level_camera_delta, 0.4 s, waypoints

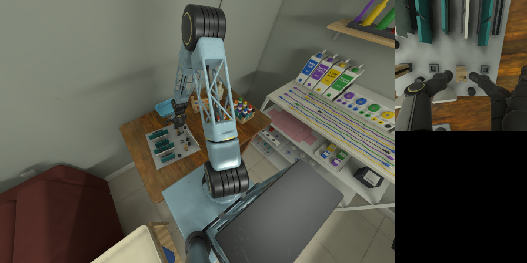R -160 865 613, -16 99 -2, -44 -5 90, 35, tips 0 -31 176, 30 125 157, 0 28 178, -30 125 157. Camera 948, 0 82 57, 100 0 0

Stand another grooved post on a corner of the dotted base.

R500506500500500500497t500501500i500500500m500497500r500500500
